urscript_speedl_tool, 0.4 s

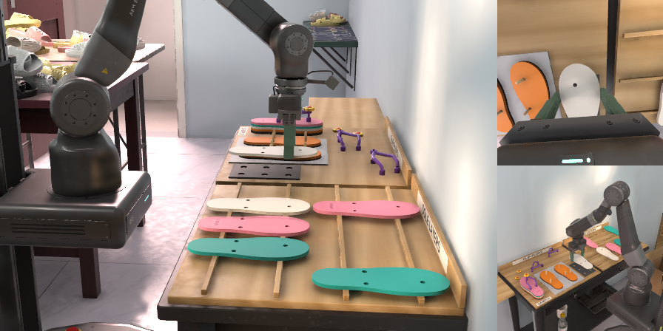R 85 390 1385, -1 100 -1, -10 -1 -100, 75. Base. Camera 459, 0 30 96, 100 1 0

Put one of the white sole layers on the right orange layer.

speedl(in_tool([0.017, -0.217, -0.017, 0.00, 0.00, 0.00]), a=5)
rq_move(95)
set_base([0.000, 0.000, 0.000])
